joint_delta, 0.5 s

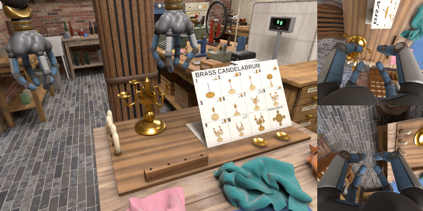R joints 81 99 -113 127 83 -66 10, 487 -436 284, 0 0 -100, 81 58 0, 40, tips 0 -30 179, 30 0 179, 0 30 179, -30 0 179. L joints 31 80 -93 110 80 -90 -46, 601 31 323, -1 -1 -100, 58 82 -1, 64, tips 0 41 179, 42 0 179, 0 -42 179, -42 0 179. Torso joints 561. Base. Camera 1278 -249 515, -86 27 -44, 32 95 -4

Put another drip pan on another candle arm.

R500500500500500500499501i500500500m500500500r500500500 L555507489391502530305499t500500500i500500500m500500500r500500500 B500500500
